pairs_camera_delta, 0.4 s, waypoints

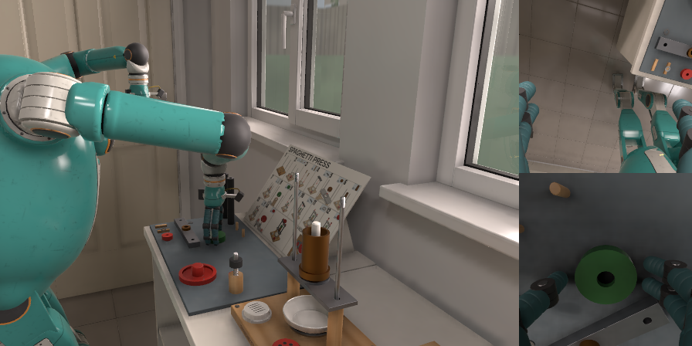R -126 173 1222, -1 96 27, -12 27 -96, 73, tips 0 -46 145, 12 44 147, -12 44 147. L -376 -134 1358, -1 97 26, 57 22 -79, 126, tips 0 75 145, 12 -74 147, -12 -74 147. Base. Camera 521, 1 -96 -27

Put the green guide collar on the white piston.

R: position x=+0 y=+0 z=+0 rotation rx=+0.0 ry=+0.0 rz=+0.0 grip=-11 thumb thumb_x=+0 thumb_y=+5 thumb_z=+1 index index_x=+0 index_y=-5 index_z=+0 middle middle_x=+0 middle_y=-5 middle_z=+0 | L: position x=+0 y=+0 z=+0 | base forward=+0 left=+0 turn_left=+0.0
